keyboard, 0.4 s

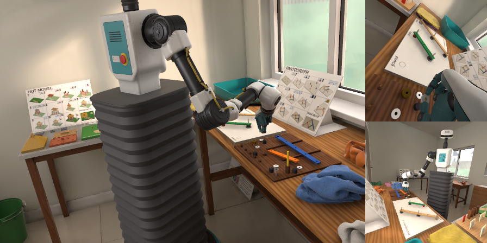R 296 568 1323, 0 100 0, -4 0 100, 7, tips 17 30 106, 18 61 108, 7 44 67, -10 41 60, -22 41 54. Base. Camera 634, -4 34 94, 99 12 0

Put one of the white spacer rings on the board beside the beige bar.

> d36 r7 w76 e12 x2
